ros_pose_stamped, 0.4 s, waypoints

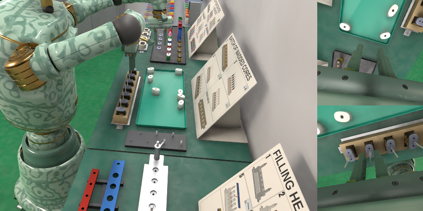R 405 106 108, 0 -2 -100, -15 -99 2, 18. L 543 233 170, 7 -12 -99, -99 8 -8, 30. Base. Camera 411 -941 678, 10 79 -60, 100 -8 5
right_pose: {position: {x: 0.4053, y: 0.1056, z: 0.1076}, orientation: {x: 0.997, y: -0.075, z: 0.001, w: 0.008}}
right_gripper: {position: 0.0180}
left_pose: {position: {x: 0.5425, y: 0.2330, z: 0.1698}, orientation: {x: 0.674, y: -0.735, z: 0.069, w: 0.013}}
left_gripper: {position: 0.0304}
base: {forward: 0.0000, left: 0.0000, turn_left: 0.000}

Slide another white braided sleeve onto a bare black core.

right_pose: {position: {x: 0.4168, y: 0.0615, z: 0.1360}, orientation: {x: 0.997, y: -0.075, z: 0.001, w: 0.008}}
left_pose: {position: {x: 0.5425, y: 0.2328, z: 0.1699}, orientation: {x: 0.674, y: -0.735, z: 0.069, w: 0.013}}
